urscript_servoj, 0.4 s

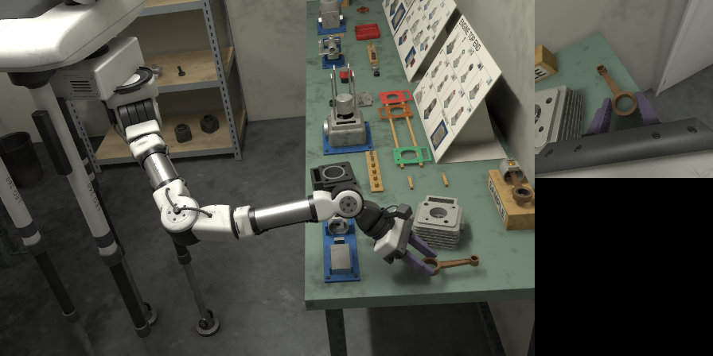R joints 55 70 -79 77 -135 51 30, 984 -191 47, 76 -6 -65, -7 -100 1, 41. Torso joints 603. Base. Camera 1020 -1065 912, -32 75 -57, 95 29 -15
servoj([0.9645, 1.2230, -1.3706, 1.3431, -2.3512, 0.8884, 0.5171])
rq_move(159)
set_torso([0.603])
set_base([0.000, 0.000, 0.0000])

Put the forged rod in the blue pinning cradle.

servoj([1.1917, 1.2306, -1.3999, 1.5340, -2.0161, 0.8539, 0.1220])
rq_move(183)
set_base([0.000, 0.000, 0.0001])
